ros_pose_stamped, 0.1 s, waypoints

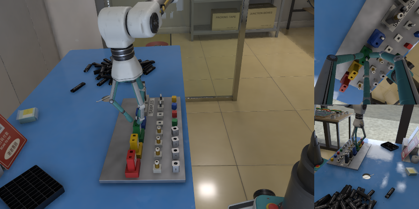R 555 -25 84, -5 -2 -100, -97 -23 6, 19, tips 0 -16 199, 14 8 199, -13 8 199. Base. Camera 338 584 538, 20 -82 -54, -98 -20 -6
pose: {position: {x: 0.5546, y: -0.0255, z: 0.0837}, orientation: {x: 0.783, y: -0.621, z: -0.016, w: 0.023}}
gripper: {position: 0.0186}
thumb: {thumb_x: 0.0000, thumb_y: -0.0160, thumb_z: 0.1992}
index: {index_x: 0.0137, index_y: 0.0077, index_z: 0.1993}
middle: {middle_x: -0.0133, middle_y: 0.0079, middle_z: 0.1995}
base: {forward: 0.0000, left: 0.0000, turn_left: 0.000}

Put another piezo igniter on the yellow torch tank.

pose: {position: {x: 0.5528, y: -0.0309, z: 0.0935}, orientation: {x: 0.784, y: -0.620, z: -0.016, w: 0.019}}
gripper: {position: 0.0187}
thumb: {thumb_x: 0.0000, thumb_y: -0.0161, thumb_z: 0.1992}
index: {index_x: 0.0133, index_y: 0.0074, index_z: 0.1992}
middle: {middle_x: -0.0142, middle_y: 0.0083, middle_z: 0.1995}
base: {forward: -0.0002, left: 0.0000, turn_left: 0.000}
